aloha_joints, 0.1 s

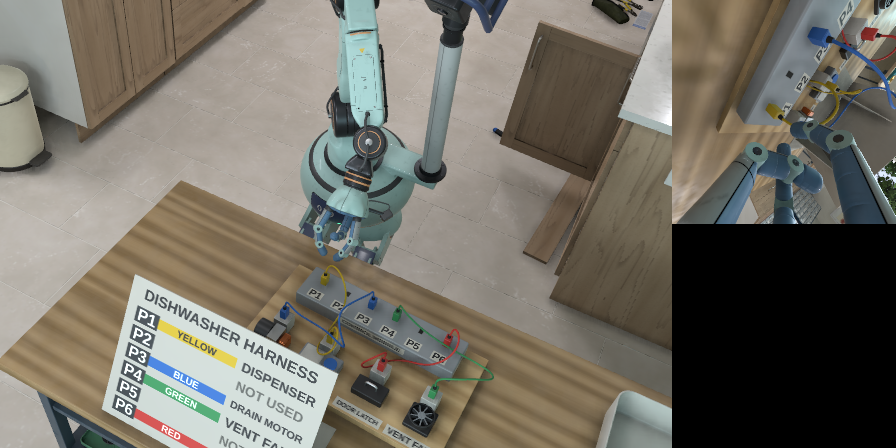R joints -33 -11 136 -80 24 100, 394 160 129, 67 5 -74, 74 -2 67, 26, tips 0 28 102, 15 8 147, -15 9 146. Torso joints 152. Base. Camera 1378 558 1333, -64 -26 -72, -46 89 9
[-0.582, -0.186, 2.377, -1.390, 0.425, 1.753, 0.18, 0.000, 0.028, 0.102, 0.015, 0.008, 0.147, -0.015, 0.009, 0.146, 0.152, 0.000, 0.000, 0.000]

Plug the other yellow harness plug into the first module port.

[-0.672, -0.275, 2.335, -1.074, 0.586, 1.451, 0.18, 0.000, 0.028, 0.102, 0.015, 0.008, 0.146, -0.015, 0.009, 0.146, 0.152, 0.000, 0.000, 0.000]
